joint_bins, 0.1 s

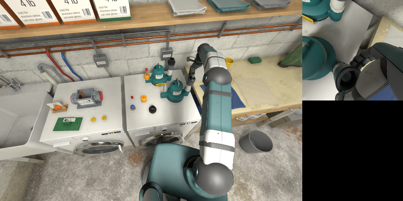R joints -4 67 45 68 -4, 693 54 189, -59 -8 -80, 79 11 -60, 64, tips 15 7 125, 21 86 126, 3 86 125. Torso joints 792. Base. Head 15 58. Camera 6 191 879, 51 14 -85, 26 -97 0

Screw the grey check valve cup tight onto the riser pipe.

130 125 134 126 166 131 128 128 128 128 128 128 128 128 128 128 128 128 128 128 128
